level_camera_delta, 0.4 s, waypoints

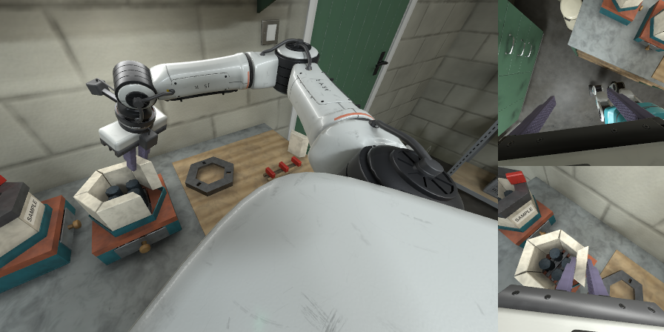R -307 337 399, -43 87 24, 48 0 88, 25. L -391 93 -228, 0 100 0, 47 0 88, 128. Base. Head -62 41. Camera 1349, 0 66 75, 100 0 0

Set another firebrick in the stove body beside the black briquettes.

R499513499500500501490 L500500500
